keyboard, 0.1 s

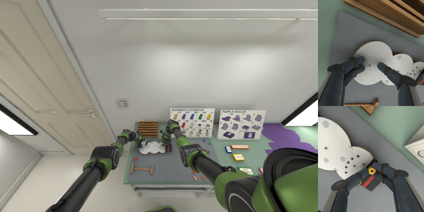R 67 939 503, 3 100 1, 74 -2 67, 9, tips 0 -14 145, 12 12 146, -12 12 146. L -140 941 493, 20 98 5, 95 -21 23, 27, tips 0 23 145, 12 -21 146, -12 -21 147. Base. Camera 1849, 0 68 73, 100 0 0

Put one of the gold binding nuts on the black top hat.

R> d1 e13 x9 thumb 0 1 -1 L> z4
